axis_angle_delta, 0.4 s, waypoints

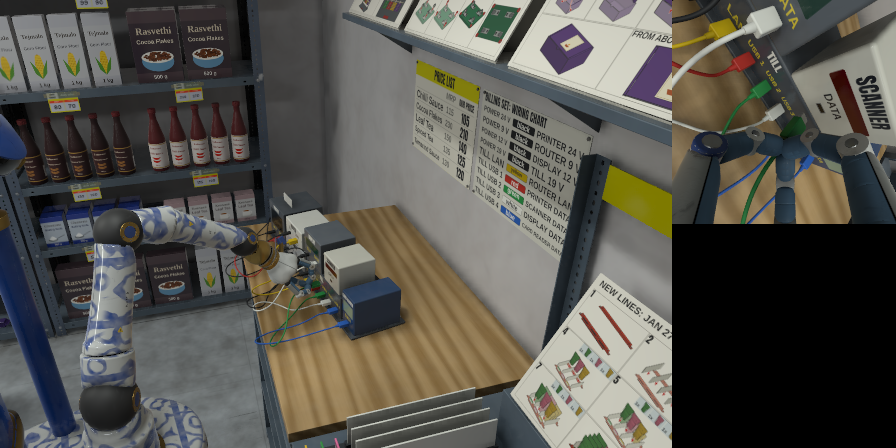R 595 241 956, 68 0 -73, 37 -87 34, 0, tips 0 -9 133, 5 3 131, -8 6 134. Base. Camera 139 -906 1790, 38 80 -46, 90 -44 -2

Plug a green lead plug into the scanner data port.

position: 0.0 -0.1 0.1; rotation: -0.05 -0.99 -0.15 0.2; gripper: 0.1; thumb: 0.0 0.8 -0.5; index: -0.8 -0.5 -0.6; middle: 1.0 -0.7 -0.8
